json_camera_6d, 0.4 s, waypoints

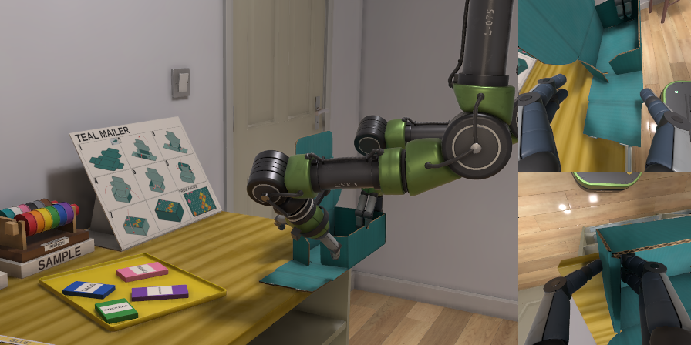R 264 138 1567, -15 99 7, -52 -2 -85, 4, tips 0 -9 141, 12 12 144, -12 12 145. L 102 131 1309, 11 38 92, 80 51 -31, 106, tips 0 62 146, 12 -61 147, -12 -62 147. Base. Camera 478, 1 -98 -20
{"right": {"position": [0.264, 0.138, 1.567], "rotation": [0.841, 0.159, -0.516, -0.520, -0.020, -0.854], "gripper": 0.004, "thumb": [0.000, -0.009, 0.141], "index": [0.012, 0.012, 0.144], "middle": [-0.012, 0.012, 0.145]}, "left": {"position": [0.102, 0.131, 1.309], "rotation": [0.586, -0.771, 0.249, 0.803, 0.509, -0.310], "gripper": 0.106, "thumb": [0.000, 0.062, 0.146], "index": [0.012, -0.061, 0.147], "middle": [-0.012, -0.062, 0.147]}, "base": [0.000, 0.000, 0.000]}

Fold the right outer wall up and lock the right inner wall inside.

{"right": {"position": [0.268, 0.137, 1.566], "rotation": [0.864, 0.157, -0.479, -0.482, -0.020, -0.876], "gripper": 0.000, "thumb": [0.000, 0.010, 0.131], "index": [0.012, -0.007, 0.133], "middle": [-0.012, -0.009, 0.134]}, "left": {"position": [0.096, 0.131, 1.275], "rotation": [0.912, -0.409, -0.043, 0.344, 0.815, -0.466], "gripper": 0.095, "thumb": [0.000, 0.057, 0.146], "index": [0.012, -0.055, 0.147], "middle": [-0.012, -0.056, 0.147]}, "base": [0.000, -0.001, 0.000]}
